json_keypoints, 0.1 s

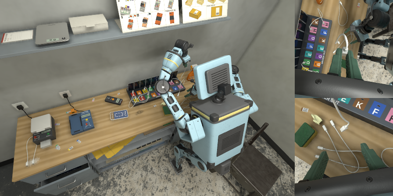R 417 -22 972, 38 34 -86, 64 -77 -2, 71. L 469 73 1307, -1 -42 -91, -100 0 1, 10. Base. Camera -233 761 2036, 54 -30 -78, -40 -91 6
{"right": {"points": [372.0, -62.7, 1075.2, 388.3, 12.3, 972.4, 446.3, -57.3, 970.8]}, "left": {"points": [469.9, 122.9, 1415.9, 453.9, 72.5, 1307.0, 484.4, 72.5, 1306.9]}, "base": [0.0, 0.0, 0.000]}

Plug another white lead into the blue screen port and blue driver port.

{"right": {"points": [379.9, -68.5, 1070.9, 391.6, 11.7, 971.4, 451.3, -56.2, 965.0]}, "left": {"points": [470.0, 122.8, 1415.9, 459.2, 72.5, 1307.1, 479.2, 72.4, 1306.9]}, "base": [0.0, 0.1, 0.000]}
